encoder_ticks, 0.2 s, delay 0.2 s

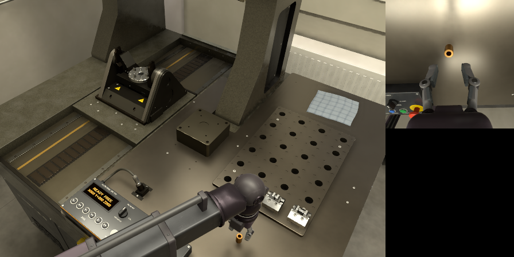R joints -23 113 94 1 -90 -22, 681 273 927, 0 1 -100, 71 -71 -1, 38. Torso joints 622. Camera 488 -152 1737, 10 72 -69, 99 -14 0
1784,113,94,2054,1024,1801,38,622

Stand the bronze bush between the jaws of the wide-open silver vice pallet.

1784,113,94,2054,1024,1801,38,607
